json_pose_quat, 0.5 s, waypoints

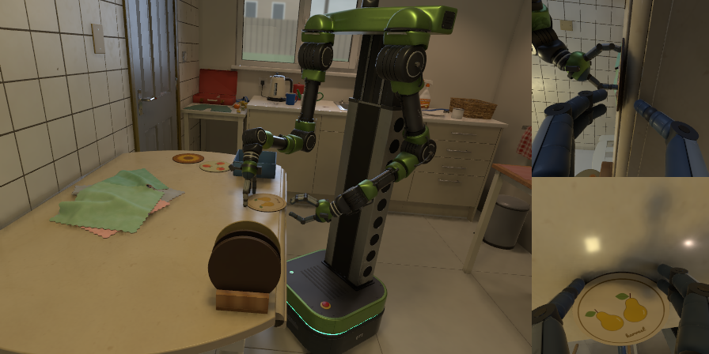R 478 -60 792, -1 -1 -100, -65 -76 1, 101, tips 0 -60 146, 12 58 146, -12 59 147. L 351 73 776, 76 -64 0, 0 0 -100, 37, tips 0 28 145, 12 -26 147, -12 -26 146. Base. Camera 1073 967 1342, -51 -78 -36, -85 52 6
{"right": {"position": [0.478, -0.060, 0.792], "rotation": [0.006, 0.939, -0.345, -0.004], "gripper": 0.101, "thumb": [0.000, -0.060, 0.146], "index": [0.012, 0.058, 0.146], "middle": [-0.012, 0.059, 0.147]}, "left": {"position": [0.351, 0.073, 0.776], "rotation": [0.300, -0.296, 0.642, -0.640], "gripper": 0.037, "thumb": [0.000, 0.028, 0.145], "index": [0.012, -0.026, 0.147], "middle": [-0.012, -0.026, 0.146]}, "base": [0.000, 0.000, 0.000]}

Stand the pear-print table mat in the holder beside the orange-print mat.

{"right": {"position": [0.469, -0.031, 0.790], "rotation": [0.010, 0.952, -0.305, -0.007], "thumb": [0.000, -0.059, 0.146], "index": [0.012, 0.059, 0.146], "middle": [-0.012, 0.058, 0.147]}}
